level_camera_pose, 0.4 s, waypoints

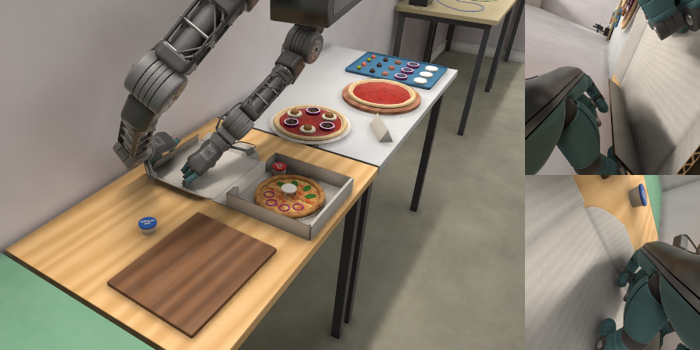R -208 809 1188, -47 82 31, -54 0 -84, 29, tips 16 17 107, 16 78 107, 6 43 74, -10 41 66. L -309 778 1273, -21 77 60, -67 33 -66, 29, tips 13 -16 108, 16 -77 107, 6 -44 74, -10 -41 66. Base. Camera 811, 0 55 83, 100 0 0
R448702547453582531446500416029t500500500i500500500m500500500r500500500 L423695568479577560433533434029t500500500i500500500m500500500r500500500 B500500500

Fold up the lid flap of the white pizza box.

R448704548453582531445501416031t504499500i500503501m500501500r500500499 L423694568479578559434534433026t504497497i500499500
